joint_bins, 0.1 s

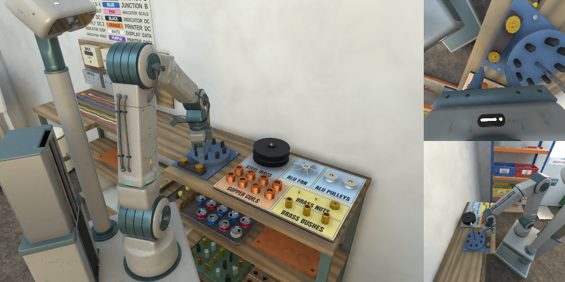R joints -58 5 -6 125 -4 50 76, 294 283 80, 6 -2 -100, 36 93 0, 46. Torso joints 370. Base. Camera 78 -622 668, 23 84 -49, 96 -29 -4

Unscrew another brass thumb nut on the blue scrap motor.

128 130 129 130 130 125 128 107 128 128 128 128
